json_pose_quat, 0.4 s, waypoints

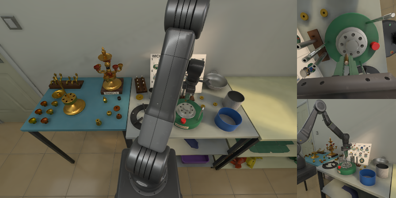R 490 -243 947, 0 0 -100, -98 21 0, 11. Base. Head 0 48. Camera -89 -1 1575, 67 0 -74, 0 -100 0
{"arm": {"position": [0.490, -0.243, 0.947], "rotation": [0.002, -0.629, 0.778, 0.000], "gripper": 0.011}, "base": [0.000, 0.000, 0.000], "head": [0.001, 0.839]}

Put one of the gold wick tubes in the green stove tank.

{"arm": {"position": [0.452, -0.291, 0.932], "rotation": [0.000, -0.620, 0.784, 0.000], "gripper": 0.008}}
